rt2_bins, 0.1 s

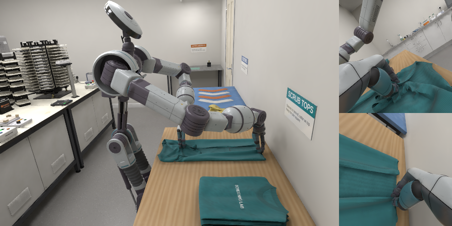R 806 -59 34, 5 -29 -96, 44 86 -24, 0, tips 18 47 153, 30 64 155, 5 66 154. L 324 -19 50, 0 -43 -90, 0 90 -43, 0, tips 19 -50 152, 30 -65 155, 6 -67 154. Base. Camera 436 -1324 763, -13 93 -35, 99 11 -7

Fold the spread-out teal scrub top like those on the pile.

0 128 128 128 128 128 128 183 128 126 128 128 131 127 129 129 127 128 128 128 128 128 128 188 128 131 128 128 126 129 128 124 129 128 128 128
